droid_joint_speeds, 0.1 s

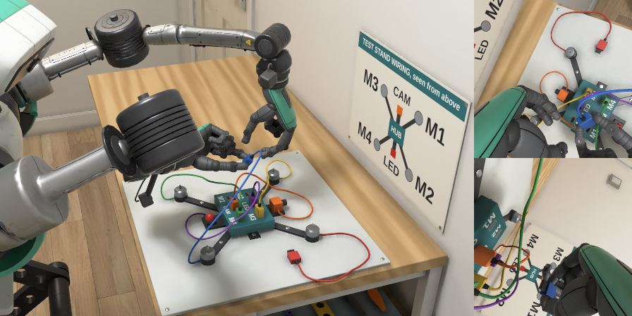R joints 131 14 -126 125 14 -85 47, 537 5 144, 88 -44 -18, 46 89 5, 8, tips 16 31 124, 15 62 125, 6 45 62, -10 43 56, -22 42 51. L joints 119 10 -99 54 -75 93 -161, 579 36 157, -51 25 -82, -75 34 57, 31, tips 15 -24 125, 24 -70 126, 6 -70 125, -10 -41 65, -21 -39 59. Torso joints 178. Base. Camera 211 -981 779, 26 82 -52, 95 -31 0

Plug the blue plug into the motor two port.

[0.00, 0.00, 0.00, 0.00, 0.00, 0.00, 0.00, 1.00, 0.000, 0.000, 0.000, 0.000, 0.000, 0.000, 0.000, 0.000, 0.000, 0.000, 0.000, 0.000, 0.000, 0.000, 0.000, 0.01, -0.02, 0.01, 0.07, 0.01, 0.00, 0.09, 0.68, -0.001, -0.016, 0.000, 0.000, 0.010, 0.000, 0.000, 0.000, 0.000, 0.000, 0.000, 0.000, 0.000, 0.000, 0.000, 0.000, 0.000, 0.000, 0.00]
